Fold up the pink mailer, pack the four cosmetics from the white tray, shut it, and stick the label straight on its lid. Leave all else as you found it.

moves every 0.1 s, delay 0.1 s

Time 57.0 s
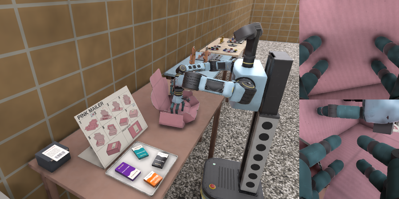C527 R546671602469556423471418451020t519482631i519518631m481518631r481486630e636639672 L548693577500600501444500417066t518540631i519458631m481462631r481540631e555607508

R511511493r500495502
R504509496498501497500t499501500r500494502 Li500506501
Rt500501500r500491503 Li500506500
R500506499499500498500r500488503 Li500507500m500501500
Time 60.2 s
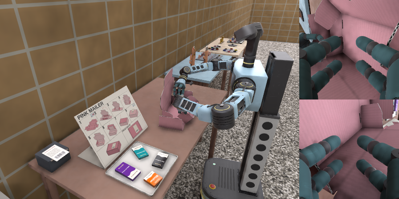C527 R550672600468557424465418454020t519482631i519518631m481518631r481483631e637639672 L553668552526556579482583447017t519516630i519482631m481482631r481517631e576621446

Rr500468501 L473511512t500504501
Rr500467501 L476513511
L479514510t500505501
L485514508
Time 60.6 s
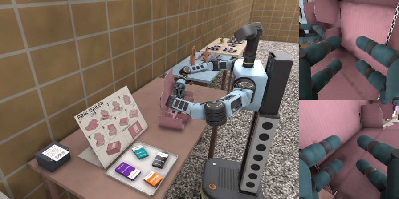C527 R550672600468557424465418454020t519482631i519518631m481518631r481483631e637639672 L545671555527556578482583447017t519516630i519482631m481482631r481517631e571621451

L491513507t500506502
L496511505
Lt500507502
Rr500467502 Lt500508502
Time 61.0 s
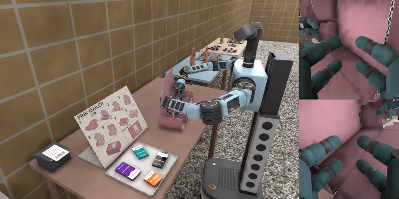C527 R550672600468557424465418454020t519482631i519518631m481518631r481483631e637639672 L541674557527556578482583447016t519515630i519482631m481482631r481517631e568622454

Lt500509502
Lt500510502
hold
R500509500t500494500i500506500m500506500r500460499 Lt500511502r500501500
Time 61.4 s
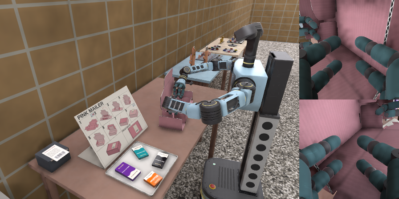C527 R550672600468557424465418454020t519482631i519518631m481518631r481482631e637639672 L541674557526557578481582446016t518515630i519482631m481482631r481517631e568622454

R498506495t500490500i500510500m500510500r500455496 Lt500512502r500502501
R497500489r500453496
R497488488r500454495 Lt500512502
R499476490498499499500i500503500m500503500r500458494 Lt500512502
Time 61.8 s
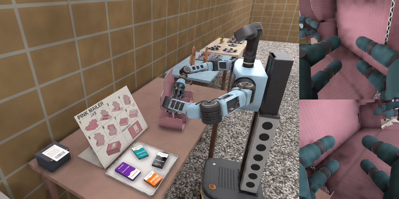C527 R549670598468557424465419454037t519473631i519526631m481526631r481471631e635639672 L541674557526557578482582446017t518516630i519482631m481482631r481518631e568622454

R509468501501495503500r500467494 Lt500513502
R519463515505490507500r500483496e512482509
R529466537508487508500r500521504e527478514 Lt500512502
R534472556508488507500r500533505
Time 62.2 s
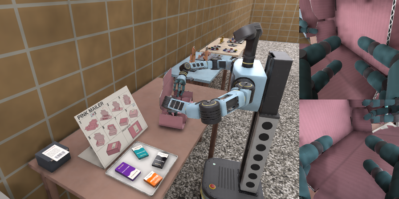C527 R552661600471558424471419449039t519472631i519528631m481528631r481436627e639634674 L540674558526557578481582446020t518519631i519482631m481482631r481516631e568622454

R534482572507491504500r500533503 Lr500504500
R532492579505495502500 Lt501510502
R528511577503497500500 Lr500505500
R524531569 Lr500505501
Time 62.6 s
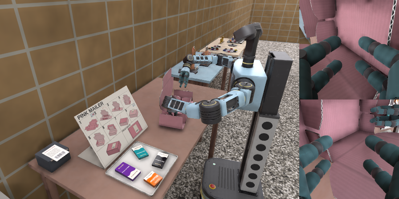C527 R563656622474562426480422441040t519472631i519528631m481528631r481469631e653629678 L540674558526557578481582446021t518519631i519482631m481482631r481517630e568622454

R517555548500499500500r500502500
R509570526499500500500 Lt500508502
R502569504e496514498
R498557491500500500500 Lr500505501
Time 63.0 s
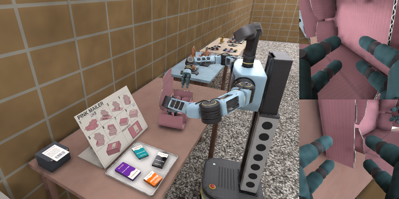C527 R568673637475562425480421442040t519472631i519528631m481528631r481472631e657631677 L540674558526557578481582446021t519520632i519482631m481482631r481517631e568622454

R497536488
Lt501507501
hold
Lr500505502
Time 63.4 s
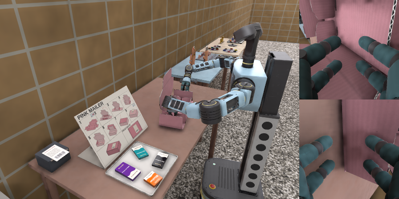C527 R567684634475561425481421442040t519472631i519528631m481528631r481472631e655634677 L540674558526557578481582446021t518519632i519482631m481482631r481517631e568622454

hold
Lt500507501
R499504496 Lr500505501
R498511488 Lt500506501
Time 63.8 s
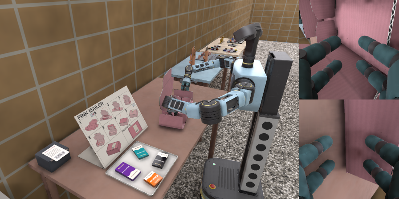C527 R567685634475562426480421441040t519472631i519528631m481528631r481472631e655634677 L540674558526557578481582446020t518519631i519482631m481482631r481518632e568622454

R496514482499500500500
R495512478497500501500
R494508478 Lr500506501
R494504480497501501500
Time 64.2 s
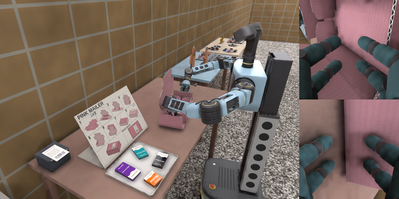C527 R565689628474560424481420443039t519472631i519528631m481528631r481472631e653636676 L541674558526557578481582446020t518518631i519482631m481482631r481518631e568622454

R495498483499500500500
R496491487501500500500
R497484488505500498500
R497481488511500496500m500501500
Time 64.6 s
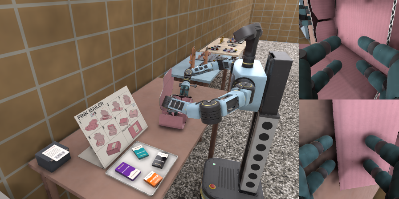C527 R564687623474560425480420443039t519472631i519528631m481528631r481472631e652637676 L541674558526557578481582446020t518518631i519482631m481482631r481518631e568622454

R496479486516500495500
R494478482520500494500 Lt501506501
R493479479522500493500
R492480475524500492500 Lt501507502r500506500
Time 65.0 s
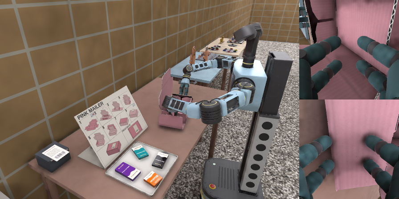C527 R563680619479576438476435428041t519471631i519528631m481528631r481470631e647634676 L541674558526557578481582446019t519517631i519482631m481482631r481518631e568622454

R491482472524500492500t500502500r500502500
R490484469524500493500
R489489468524500493500r500503500e448488481 Lt500507502
R489494467524500493500
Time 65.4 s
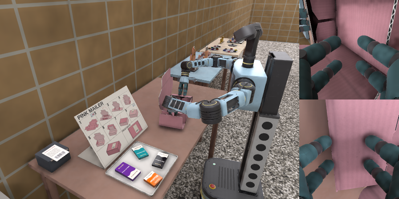C527 R560675611487591460471458414040t519471631i519528631m481528631r481471631e632631672 L541674558526558578481582446019t519518631i519482631m481482631r481518630e568622454

R490501470523501493500t500502500r500503500 Lt500507501
R492509476522501493500 Lt500507501
R494517483521500493500 Lr500507502
R497525490520500494500
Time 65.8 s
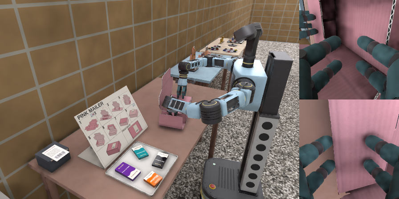C527 R557676604494598482468481407039t519472631i519528631m481528631r481473631e619628666 L541674557525557578481582446019t519518631i519482631m481482631r481518630e568622454

R498532494516500495500
R499536496511500496500
R500530498507500498500r500501500
R501519499t500499500i500502501r500499500
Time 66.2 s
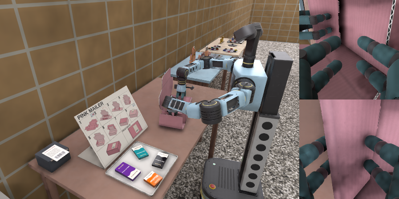C527 R557686602500600499467499405038t519473631i519527631m481528631r481473631e610630658 L541674557525557578481582446019t518518631i519482631m481482631r481518631e569622454

hold
hold
Rm500499500
Lr500505501
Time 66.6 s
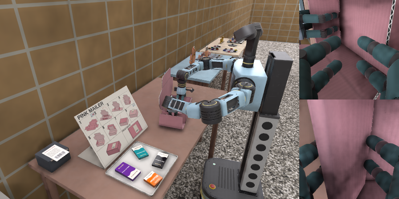C527 R557689602500600501467500405041t519472631i519529631m481528631r481472631e610631657 L541674557525557578481582446019t518518631i519482631m481482631r481518631e569622454

R500501501t500505500m500500501r500505500 Lt500508500
R500502503m500501500
R500502506t500502500i500499500r500501500
R500503506t500507498i500485497m500486497r500511497
R500503506t500515495i500473491m500474492r500523492 Lt501508502
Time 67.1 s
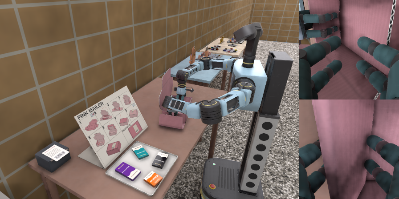C527 R557689603500600500468500405036t519476631i519528631m481528631r481476631e610631658 L541674557526557578481582446019t518518630i519482631m481482631r481518631e568622454

R501503506t500509497i500481494m500481495r500516495
R501502505t500511497i500484495m500485496r500516495
Rt500510497m500486495r500516494 Lt501508502
Rt500510497i500484495m500484495r500517494
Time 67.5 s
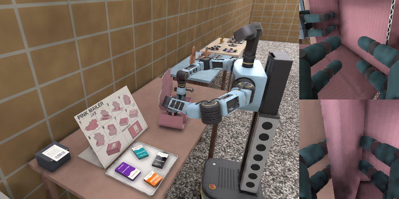C527 R557690604500600500468500405021t519483629i519520630m481520630r481483629e611631658 L540674557525557578481582446020t519518630i519482631m481482631r481518631e568622454

Ri500481493m500481493r500517493
Rt500510497i500480493m500480493r500518493 Lt500508502
Rt500511496i500478492m500479492r500519492 Lt500508503
Rt500512495i500477491m500477491r500520491
R501501503498500500500t500513495i500476490m500476490r500521490
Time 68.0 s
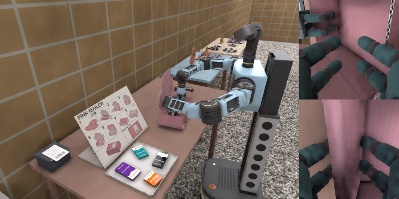C527 R557690604500600500468500405020t519483629i519520630m481520630r481483629e611631659 L540674557526557578481582446020t519518631i519482631m481482631r481518631e568622454

R501501505493500502500m500475490r500523490
R502501506490500503500t500514494i500474488m500474488r500524489 Lr500505501
R502501507488500504500
R502501507489500503500t500514494i500471486m500471486r500524488 Lt500507501
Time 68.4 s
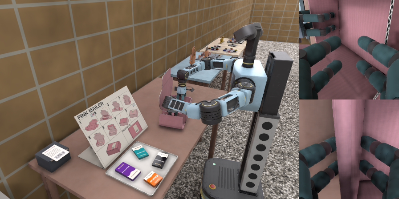C527 R557690605497600491468491406015t519486628i519518630m481518629r481487628e615632662 L540674557526557578481582446020t518518632i519482631m481482631r481518631e568622454

R502500505491500503500m500472486
R501500503493500502500i500479489m500478489 Lr500505501
Rt500508497i500482491m500481490r500517491 Lt501507501
hold
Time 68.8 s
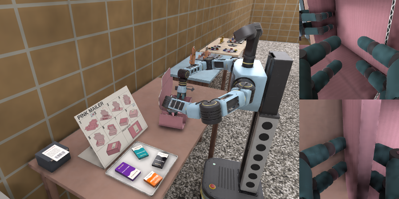C527 R557690606494598483468482407004t519491626i519511628m481511628r481491626e619633665 L541674557525557578481582446019t518518631i519482631m481482631r481517631e569622454

hold
Rt500507497i500481490m500480489
Lt501508501
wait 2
R500499500507499498500t500503499i500486493m500485492r500512495e489494493 L505502507t501519500i500490500m500490500r500517501
R500499499514499495500t500501500i500490495m500488494r500508497 L506497512t500521499r500520500
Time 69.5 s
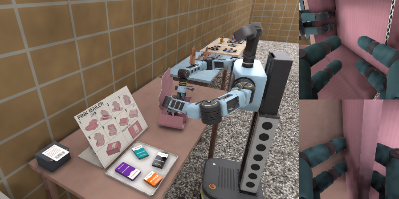C527 R557690606494598482468481407004t519491626i519511628m481511628r481491626e620633665 L540674557525557578481582446019t519518631i519482631m481482631r481517631e569622454

R499501498518500494500t500499501i500492497m500491496r500505499 L507484513t500521499i500491500m500491500r500520500
R499503498518500494500t500498501i500495498m500493497r500504499 L506472509t500516499r500515499
R500504499514500496500i500496498m500495498r500503499 L501461496500500500500t500509500r500508499
R501504499509500498500t500499501i500498499m500496498r500502499 L495458480498500501500t500497501r500496500
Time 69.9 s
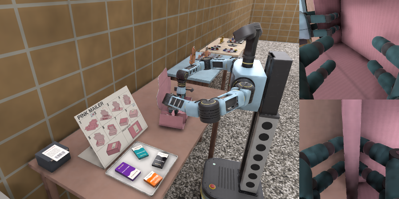C527 R557690606501600501467501405006t519488628i519511628m481511628r481490628e611631658 L542668561526557578482582446051t519540630i519472631m481473631r481538631e568619454

Rt500499501i500499500m500497499 L487463457496500501500t500489501r500491500
R502504500502500499500i501500500m500498499r500502500 L480470439495500501500t500488501r500490500
Rm500499499r500501500 L476480425495500501500
Ri500499500m500499500r500502500 L475492419496501501500
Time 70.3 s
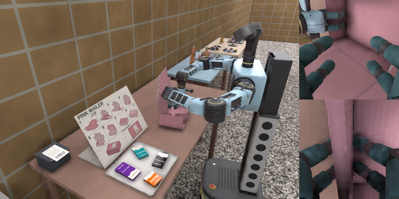C527 R557691606502600507467507406008t519487629i519511628m481511627r481489628e609630657 L537656547525560576481580443042t519530631i519472631m481472631r481531631e575617447

Rt500504499i500494498m500494499r500507498 L476511422497501501500r500498500
Ri500494499 L479531431
Rm500495499 L485555452499500500500
L493571474500500499500e493512504
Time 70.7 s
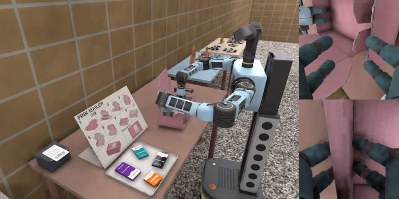C527 R557691606502600507467508406006t519488629i519510628m481510628r481489628e609631657 L529660522525562574480578441040t519528631i519472631m481472631r481528631e581619442

L500570496501500499500e489512509
L505557509e488510510
L505535511
hold
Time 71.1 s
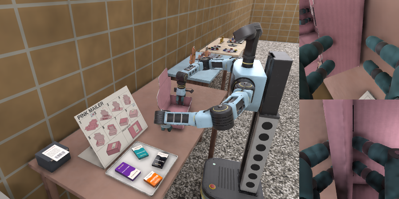C527 R557691606502600507467508406006t519488629i519510628m481510628r481489628e609630657 L528681520526561575480579442040t519528631i519472631m481472631r481528631e577623445

L502506503
hold
hold
hold
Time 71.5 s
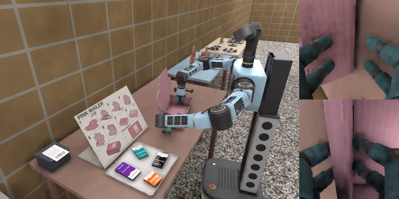C527 R557691606502600507467508406006t519488629i519510628m481510628r481489628e609630657 L529684521525561575480579442040t519528631i519472631m481472631r481528631e577623445

Rr500506498
hold
L501499502
Ri500495498
hold
L501499501
hold
Rm500495499
hold
L503503504
L507511511500499500500
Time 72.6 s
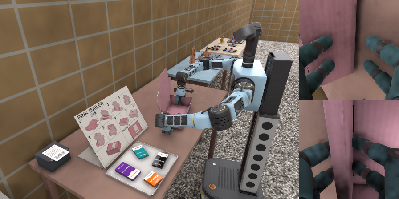C527 R557691606502600507467508406006t519488629i519510628m481510628r481489628e609630657 L529684522525561575480579442040t519528631i519472631m481472631r481528631e577623445

L510514517501499500500
L510513521502499500500
L508508521503499499500
L507504520
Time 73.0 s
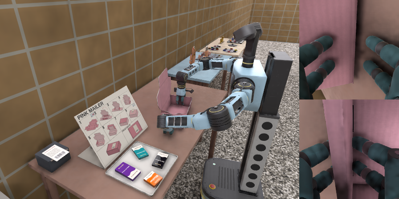C527 R557691606502600507467508406006t519488629i519510628m481510628r481489628e609630657 L531688527525560576481580443040t519528631i519472631m481472631r481528631e576625446

L506498517501500500500
L505490513499500501500
L505484511495500502500
L505480511489500503500
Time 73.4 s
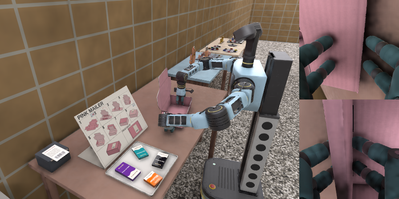C527 R557691606502600507467508406006t519488629i519510628m481510628r481489628e609630657 L533686532525560576481580443040t519528631i519472631m481472631r481528631e575624447

Rm500495498 L505479514483500505500
L506478517479500507500
L507478521477500508500
L508479524477500508500e482475520
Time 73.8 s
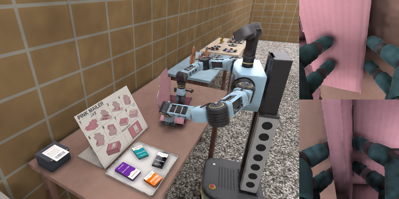C527 R557691606502600508467508406005t519488629i519510628m481510628r481489628e609630657 L535680536520576562476565428041t519529631i519472631m481472631r481529631e574619448

L508481527477500508500t500499499
L509484529476500508500t500498499
L510488530476500508500r500498500
L510493531476500508500
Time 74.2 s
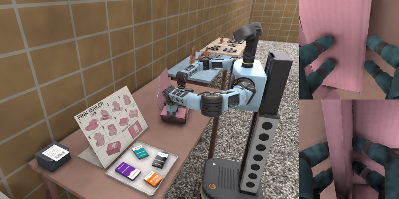C527 R557691606502600508467508406005t519488629i519510628m481510628r481489628e609631657 L537676544514589543472545415040t519529631i519472631m481472631r481529631e569612454

L509499528477500508500
L507507523478500507500t499498500r500498500
L505516516479500507500
L504525510481500507500r500498500
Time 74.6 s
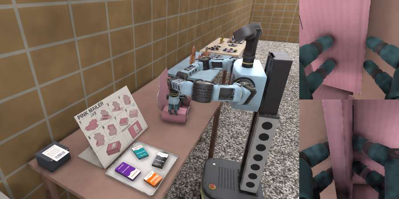C527 R557691606502600507467508406005t519488629i519510628m481510628r481489628e609631657 L539677552505599515469516406039t518528631i519472631m481472631r481528631e560603473

L503531506484500506500
L502534503489500504500t501500500r500501500e491503530
L501528501t501501501r500501500
Rt500502500 L501519500m500499501
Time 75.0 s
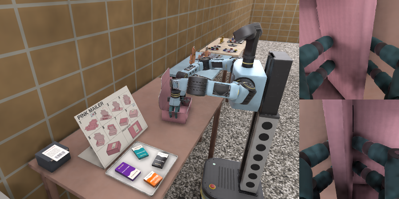C527 R557691606502600507467508406005t519488629i519510628m481510628r481489628e609631657 L540686553500600501469501405039t519528631i519472631m481472631r481528631e557603484

L501510499499500500500
L501504499i500499501
hold
hold
L500501498t500494499r500495500
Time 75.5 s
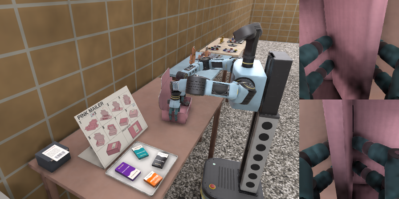C527 R557691606502600507467508406006t519488629i519510628m481510628r481489628e609631657 L540688553500600500469500405040t519528632i519471631m481471631r481528631e556603485

L500502496
L500503495t500497500r500495500
L500503495t500496499i500508498m500508498r500495499
L500503495t500489496i500522493m500522493r500482494
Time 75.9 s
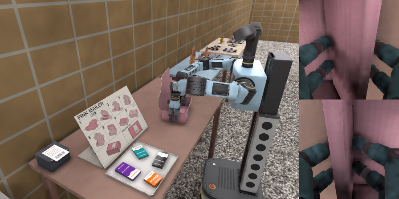C527 R557691606502600507467508406006t519488629i519510628m481510628r481489628e609631657 L540689552500600500469500405036t519524631i519471631m481472631r481523631e557603484

Lt500481492i500532487m500532487r500472487
L500501497t500481492i500531486m500531486r500471486
Li500524489m500524489
Lt500485494r500475488
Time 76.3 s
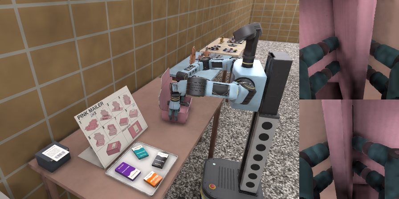C527 R557691606502600507467508406006t519488630i519510628m481510628r481489628e609631657 L539690551500600500469500405019t519517628i519481629m481481629r481517629e557604483

hold
hold
Li500522490m500522490
Rt500503499
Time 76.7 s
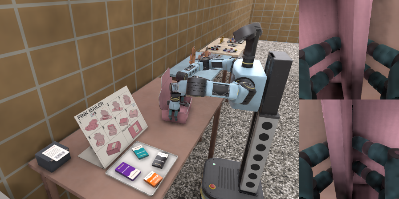C527 R557691606502600507467508406006t519488630i519510628m481510628r481489628e609631657 L539690551500600500469500405012t519515628i519486628m481486628r481514628e557604483

Lt500490496i500515493m500515493
Ri500497499 Li500511495m500511495r500482491
hold
L501499501503500499500
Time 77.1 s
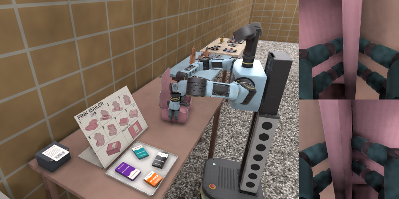C527 R557691606502600508467508406006t519487630i519509628m481509627r481488628e609631657 L539690550500600500469500405004t519511626i519491626m481491626r481511627e557604483

L501499500508500498500
L500499499511500497500
L500499497513500496500m500512494r500483491
L500500497511500496500i500512494
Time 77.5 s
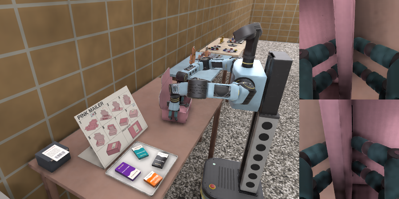C527 R557691606502600508467508406006t519487630i519509628m481509627r481488628e609631657 L539690550502600508469508405004t519511626i519490627m481490627r481510627e557605479

L500500497509500497500m500513493
Rm500496499 L500500498506500498500i500513493m500514493
Li500514493r500485493
Lt500495498m500515492
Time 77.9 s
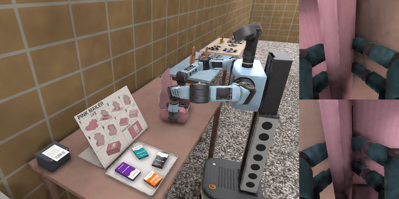C527 R557691606502600507467508406006t519487630i519509628m481510628r481488628e609631657 L539690550506598517470518406004t519510626i519489627m481489627r481509626e559608473

hold
Li500515492
L501499499
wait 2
Rr500507498 L501499500493501502500t500497500i500512494m500513494r500489495
L501500501486501504500t500500501i500508496m500508496r500493497
L501501503482500506500t500502502i500504498m500505498r500496499
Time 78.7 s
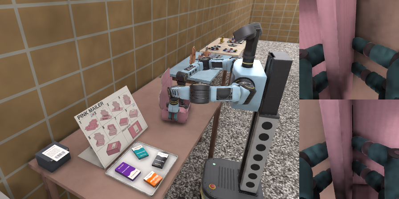C527 R557691606502600507467508406006t519488630i519509628m481510628r481488628e609631657 L539690549505599514469515406005t519510626i519489627m481489627r481509626e558607475

L501502503482500506500t500503501i500502499m500502499r500498500
Rm500495498 L501503502486500505500t500503501i500500499m500500499r500499500
L501504501i500498500m500499500r500499500
Ri500496498 L501503501496500502500t500495499i500506498m500507498r500492498
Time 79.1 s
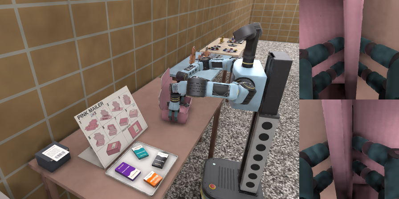C527 R557691606502600507467508406006t519488630i519510628m481510628r481489629e609631657 L539690550499600496469495405008t519513628i519488627m481488627r481511628e556604485

Li500506499m500506499r500493498
Lt500496499
Lt500497500i500504499
Li500504499m500504499
